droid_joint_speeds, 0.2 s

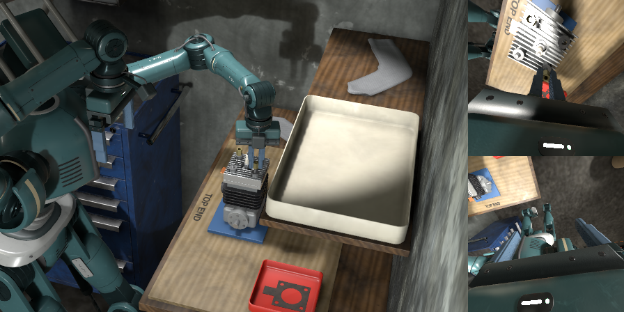R joints 164 32 -117 89 -31 110 -128, 311 -166 527, 0 0 -100, 0 -100 0, 110. L joints 106 43 -98 90 -78 93 -26, 504 223 233, 1 -1 -100, 95 30 0, 13. Torso joints 421. Base. Camera 799 -1071 1240, -21 77 -60, 96 29 3

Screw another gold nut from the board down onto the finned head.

[0.00, 0.00, 0.00, 0.00, 0.00, 0.00, 0.00, 0.00, -0.04, 0.01, -0.01, 0.02, -0.03, -0.04, 0.00, 1.00, 0.000, 0.000, 0.000, 0.00]
